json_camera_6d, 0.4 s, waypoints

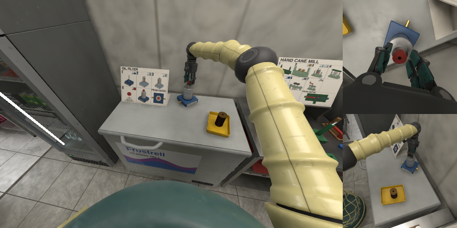R 145 -262 916, 1 71 70, -61 -55 57, 47. Camera 657, 0 -71 -70
{"arm": {"position": [0.145, -0.262, 0.916], "rotation": [-0.793, 0.432, -0.429, -0.609, -0.551, 0.571], "gripper": 0.047}}

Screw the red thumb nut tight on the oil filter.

{"arm": {"position": [0.144, -0.262, 0.916], "rotation": [-0.147, 0.694, -0.705, -0.989, -0.098, 0.109], "gripper": 0.047}}
